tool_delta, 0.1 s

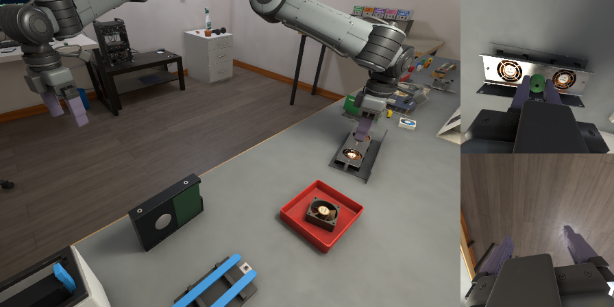R -415 294 544, 0 100 0, -88 0 48, 94. L 386 366 581, 0 100 0, 60 0 80, 28. Base. Camera 439, 0 61 80, 100 -1 0

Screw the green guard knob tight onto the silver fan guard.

R500500500 L500500501500500495488 B500500500
